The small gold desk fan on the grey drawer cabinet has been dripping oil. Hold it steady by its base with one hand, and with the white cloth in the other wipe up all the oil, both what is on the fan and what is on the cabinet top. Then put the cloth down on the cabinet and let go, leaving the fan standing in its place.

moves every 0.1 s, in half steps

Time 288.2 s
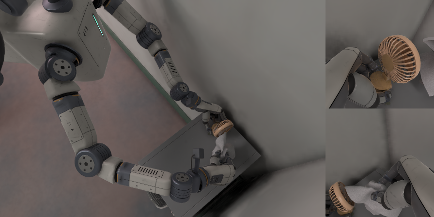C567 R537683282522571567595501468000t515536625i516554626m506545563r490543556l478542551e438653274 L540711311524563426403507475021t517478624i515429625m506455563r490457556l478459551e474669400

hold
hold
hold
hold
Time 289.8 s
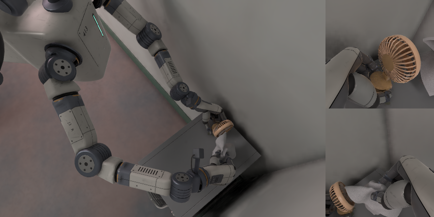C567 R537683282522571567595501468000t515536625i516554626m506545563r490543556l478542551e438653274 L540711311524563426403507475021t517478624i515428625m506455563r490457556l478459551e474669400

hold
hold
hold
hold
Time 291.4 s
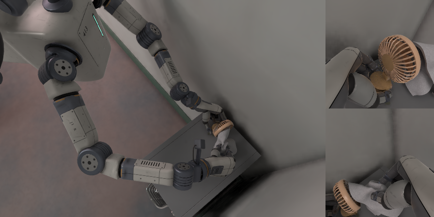C567 R540689289524571566594500466000t515536625i516554626m506545563r490543556l478542551e439656276 L540711311524563426403507475021t517478624i515428625m506455563r490457556l478459551e474669400

R513524534
R515522533500502500500
R516520532
R519516528
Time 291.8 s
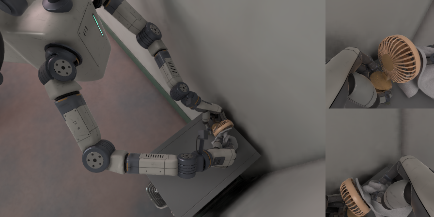C567 R543693297525571566594500465000t515536625i516554626m506545563r490543556l478542551e441657278 L540711311524563426403507475021t517478624i515429625m506455563r490457556l478459551e474669400

R520512523
R521510520
R518506515
R516504512
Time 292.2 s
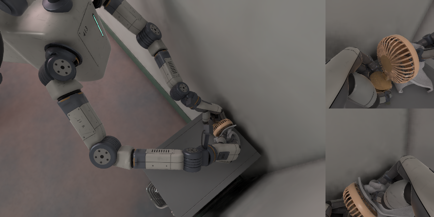C567 R547695301525571566594500465000t515536625i516554626m506545563r490543556l478542551e445659281 L540711311524563426403507475021t517478624i515429625m506455563r490457556l478459551e474669400

hold
hold
hold
hold
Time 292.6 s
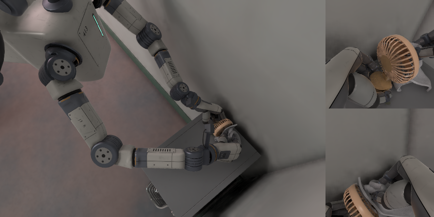C567 R548695301525571566594500465000t515536625i516554626m506545563r490543556l478542551e446659282 L540711311524563426403507475021t517478624i515429625m506455563r490457556l478459551e474669400

hold
hold
R506502506
R513504511
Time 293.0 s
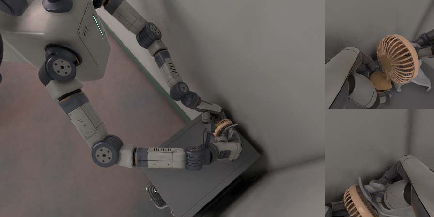C567 R549695302525571566594500465000t515536625i516554626m506545563r490543556l478542551e446659282 L540711312524563426403507475021t517478624i515429625m506455563r490457556l478459551e474669400

R517510513
R516516512
R507520505
R499522498
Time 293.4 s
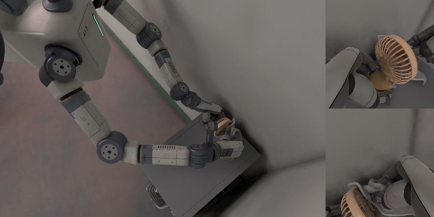C567 R551698303525571566594500465000t515536625i516554626m506545563r490543556l478542551e449660285 L540711312524563426403507475021t517478624i515429625m506455563r490457556l478459551e474669400

R486518492
R477512488
R473504486
R473500486
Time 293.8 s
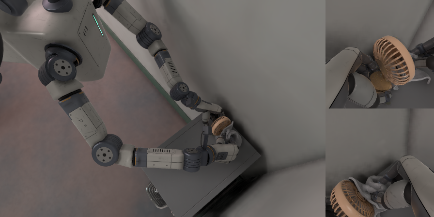C567 R546700301525571566594500465000t515536625i516554626m506545563r490543556l478542551e445661283 L540711312524563426403507475021t517478624i515429625m506455563r490457556l478459551e474669400

R476494486
R481488490
R486480496
R497472502
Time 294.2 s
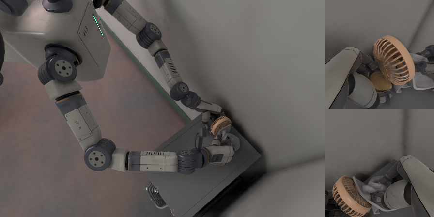C567 R543697299525571566594500465000t515536625i516554626m506545563r490543556l478542551e441660279 L540711312524563426403507475021t517478624i515429625m506455563r490457556l478459551e474669400

R506470506i509458475
R512474509
R517480513
R521484516
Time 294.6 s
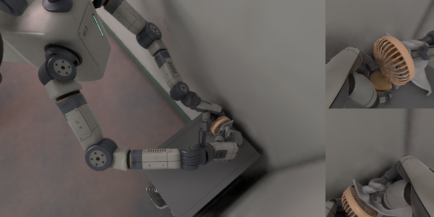C567 R545692301525571566594500465000t515536625i516555626m506545563r490543556l478542551e442658279 L540711312524563426403507475021t517478624i515429625m506455563r490457556l478459551e474669400

R520494514
R518500511
R516506507
R513504506
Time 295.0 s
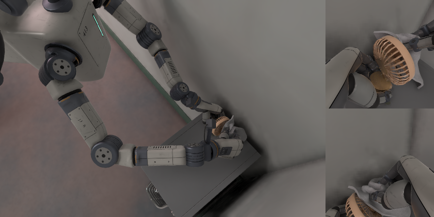C567 R549691303525571566594500465000t515536625i516555626m506545563r490543556l478542551e446658282 L540711311524563426403507475021t517478624i515429625m506455563r490457556l478459551e474669400

hold
hold
hold
hold
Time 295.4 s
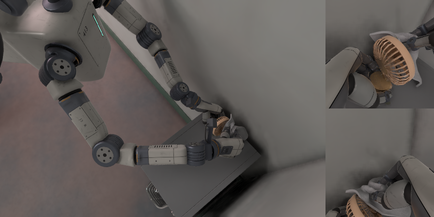C567 R550691304525571566594500465000t515536625i516555626m506545563r490543556l478542551e447658282 L540711311524563426403507475021t517478624i515429625m506455563r490457556l478459551e474669400

hold
hold
hold
hold
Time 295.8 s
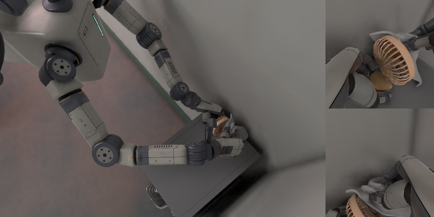C567 R550691304525571566594500465000t515536625i516555626m506545563r490543556l478542551e447658282 L540711311524563426403507475021t517478624i515429625m506455563r490457556l478459551e474669400

hold
hold
hold
hold
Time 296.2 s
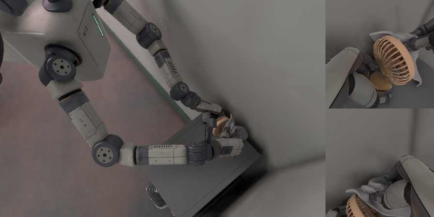C567 R550691304525571566594500465000t515536625i516555626m506545563r490543556l478542551e447658282 L540711311524563426403507475021t517478624i515429625m506455563r490457556l478459551e474669400

hold
hold
hold
hold
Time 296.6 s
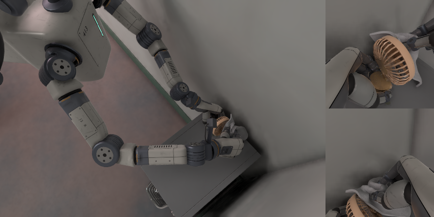C567 R550691304525571566594500465000t515536625i516555626m506545563r490543556l478542551e447658282 L540711311524563426403507475021t517478624i515429625m506455563r490457556l478459551e474669400

hold
R492498491
R482496481
R471494470501500502500
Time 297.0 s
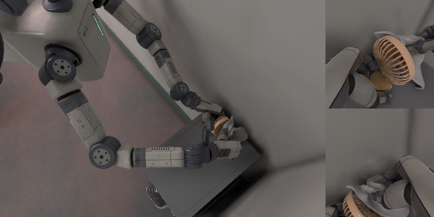C567 R547691301525571566594500465000t515536625i516555626m506545563r490543556l478542551e445658281 L540711311524563426403507475021t517478624i515429625m506455563r490457556l478459551e474669400

R467494468
R461502477e462486474
R454510485e455490475
R451514491
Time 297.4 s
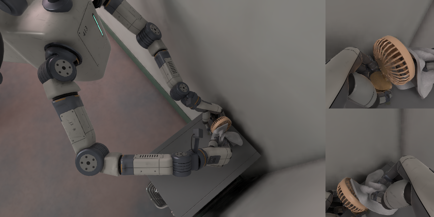C567 R538692296525571566594500465000t515536625i516554626m506545563r490543556l478542551e437656275 L540711311524563426403507475021t517478624i515429625m506455563r490457556l478459551e474669400

R452516498500502500500
R456514512500506500500
R462508529499512503500
R467496538497514502500
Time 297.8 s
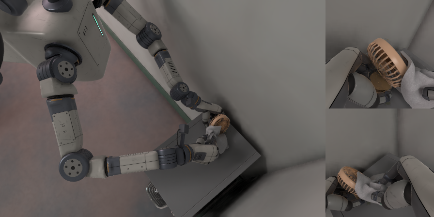C567 R528694300529572563591500458000t515536625i516555626m506545563r490543556l478542551e426653271 L540711311524563426403507475021t517478624i515429625m506455563r490457556l478459551e474669400

R474482538495512499500
R485472539490508499500
R497464539486504499500
R509464536481496499500
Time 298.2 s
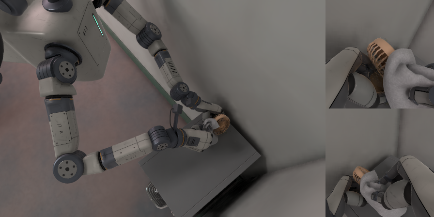C567 R526687308533577555589495454000t515536625i516555626m506545563r490543556l478542551e423651270 L540711311524563426403507475021t517478624i515429625m506455563r490457556l478459551e474669400

R518466536477490500500
R524474533475484496500
R528484528474478495500
R528492525475478494500
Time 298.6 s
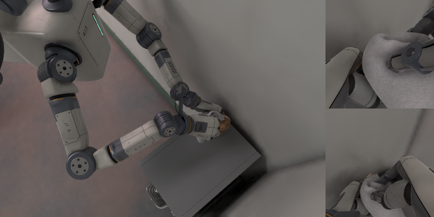C567 R531682315529586543594485469000t516536625i516555626m506545563r490543556l478542551e431653272 L540711312524563426403507475021t518478624i515429625m506455563r490457556l478459551e474669400

R527494523476478491500
R525498520476476491500
R526502517477476493500
R526506517478476494500
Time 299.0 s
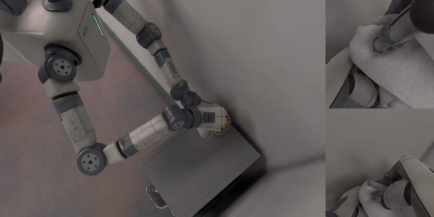C567 R537682319527591532596475489000t517536625i516555626m506545563r490543556l478542551e438654275 L540711312524563426403507475021t519477624i515428625m506455563r490457556l478459551e474669400

R524510514478476494500 Lt500467489
R520512511480478493500
R518510511484480496500
R516508507486484496500
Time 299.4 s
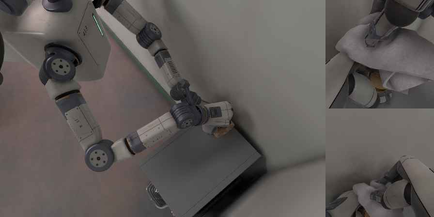C567 R541684321526594523595471509000t517536625i516555626m506545563r490543556l478542551e444654278 L540711311524563426403507475021t518478624i515428625m506455563r490457556l478459551e474669400

R510504506491488496500
R504502502
R503502501499498498500
hold
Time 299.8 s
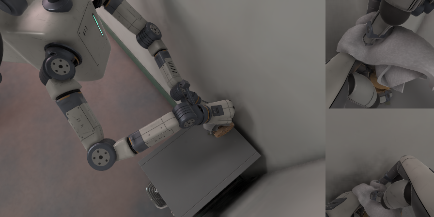C567 R542684321527594521594470513000t517536625i516555626m506545563r490543556l478542551e445654278 L540711311524563426403507475021t518478624i515428625m506455563r490457556l478459551e474669400

hold
R500500500
hold
hold
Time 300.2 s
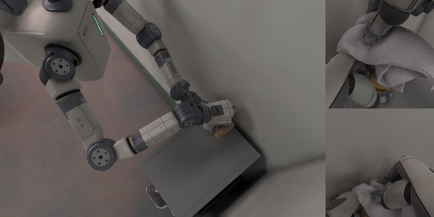C567 R542684322527594521594470513000t518536625i516555626m506545563r490543556l478542551e445654278 L540711311524563426403507475021t518478624i515428625m506455563r490457556l478459551e474669400

hold
hold
hold
hold
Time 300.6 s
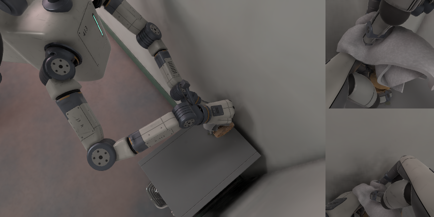C567 R542684322527594521594470513000t518536625i516555626m506545563r490543556l478542551e445654278 L540711311524563426403507475021t518478624i515428625m506455563r490457556l478459551e474669400

hold
R492498493505508501500
R481494488511516503500
R473492481516522504500
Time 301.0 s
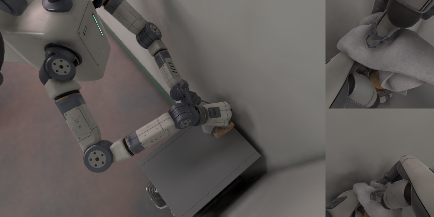C567 R540683320527593523595470506000t517536625i516555626m506545563r490543556l478542551e443654277 L540711311524563426403507475021t518478624i515428625m506455563r490457556l478459551e474669400

R469492479519526505500
R469492479519528505500
R470492480520528507500
R476492482523528507500
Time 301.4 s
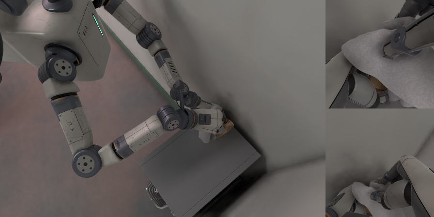C567 R532681316530590532595476479000t516536625i516555626m506545563r490543556l478542551e435654274 L540711311524563426403507475021t518478624i515428625m506455563r490457556l478459551e474669400

R482494485523528507500e481494490
R485494486522526506500
R485496486522526506500
R485494486523526507500
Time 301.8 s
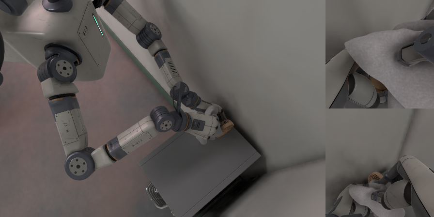C567 R529680313533585540590484459000t515536625i516555626m506545563r490543556l478542551e431653272 L540711311524563426403507475021t518478624i515428625m506455563r490457556l478459551e474669400

R483496487521526509500
R486496487520524507500
R488496491517520506500
R491498492514516504500
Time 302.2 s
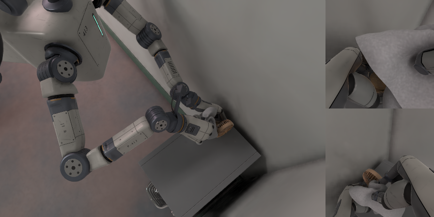C567 R526678310537580547581497441000t514536625i516555626m506545563r490543556l478542551e428652271 L540711311524563426403507475021t518478624i515428625m506455563r490457556l478459551e474669400

R494498494509512504500
R496498498
R499498498503502501500
hold
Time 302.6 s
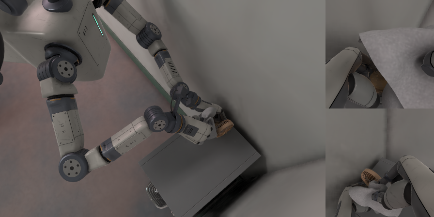C567 R525678310538579548578500438000t514537625i516555626m506545563r490543556l478542551e427652271 L540711311524563426403507475021t518478624i515428625m506455563r490457556l478459551e474669400

R500502500500500500500
hold
hold
hold
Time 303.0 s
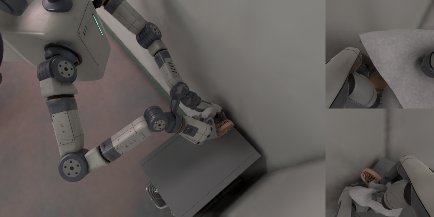C567 R525678310538579548578500438000t514537625i516555626m506545563r490543556l478542551e427652271 L540711311524563426403507475021t518478624i515428625m506455563r490457556l478459551e474669400

hold
hold
hold
hold
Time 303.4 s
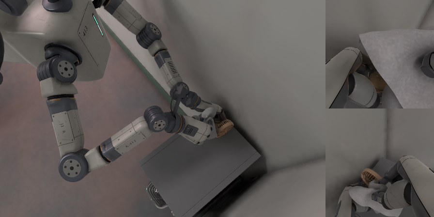C567 R525678310538579548578500438000t514537625i516555626m506545563r490543556l478542551e427652271 L540711311524563426403507475021t518478624i515428625m506455563r490457556l478459551e474669400

hold
hold
hold
hold
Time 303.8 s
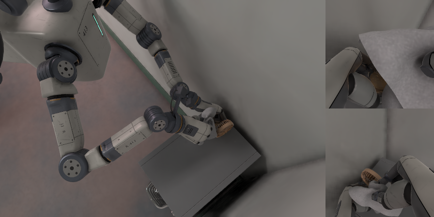C567 R525678310538579548578500438000t514537625i516555626m506545563r490543556l478542551e427652271 L540711311524563426403507475021t518478624i515428625m506455563r490457556l478459551e474669400

hold
hold
hold
hold
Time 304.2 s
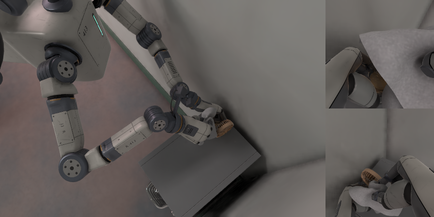C567 R525678310538579548578500438000t514537625i516555626m506545563r490543556l478542551e427652271 L540711311524563426403507475021t518478624i515428625m506455563r490457556l478459551e474669400

hold
hold
hold
hold
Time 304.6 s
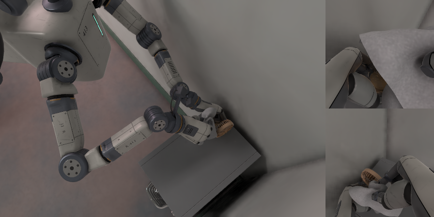C567 R525678310538579548578500438000t514537625i516555626m506545563r490543556l478542551e427652271 L540711311524563426403507475021t518478624i515428625m506455563r490457556l478459551e474669400

hold
hold
hold
hold
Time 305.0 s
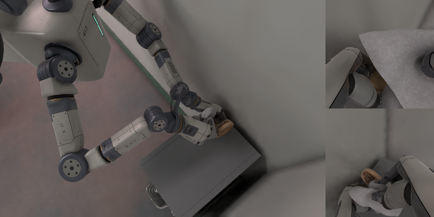C567 R525678310538579548578500438000t514537625i516555626m506545563r490543556l478542551e427652271 L540711311524563426403507475021t518478624i515428625m506455563r490457556l478459551e474669400

hold
hold
hold
hold
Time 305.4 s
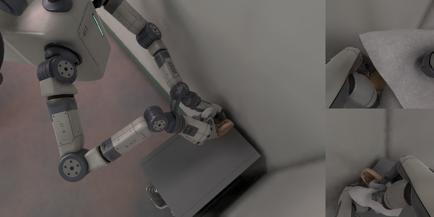C567 R525678310538579548578500438000t514537625i516555626m506545563r490543556l478542551e427652271 L540711311524563426403507475021t518478624i515428625m506455563r490457556l478459551e474669400

hold
hold
R488500491
R476502482
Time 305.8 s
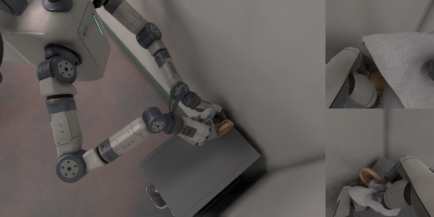C567 R524678309538579548578500438000t514537625i516555626m506545563r490543556l478542551e426651270 L540711311524563426403507475021t518478624i515428625m506455563r490457556l478459551e474669400

R464502475
R462502471
R490502478
R521502488
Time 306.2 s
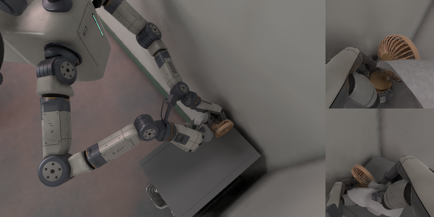C567 R518678304538579548578500438000t514537625i516555626m506545563r490543556l478542551e418644267 L540711312524563426403507475021t518478624i515428625m506455563r490457556l478459551e474669400

R542504508
R547504526
R548502535
R545500534
